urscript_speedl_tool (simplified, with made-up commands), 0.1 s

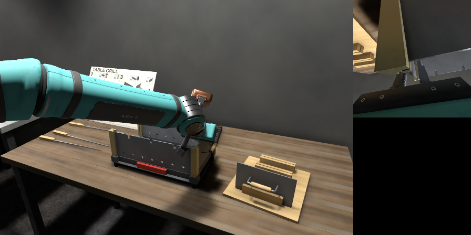R 89 419 766, 30 71 63, -91 0 42, 26. Base. Camera 546, -1 39 92, 100 2 0

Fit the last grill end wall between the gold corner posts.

speedl(in_tool([-0.038, -0.006, -0.026, 0.00, 0.00, 0.00]), a=5)
rq_move(194)
set_base([0.000, 0.000, 0.00])
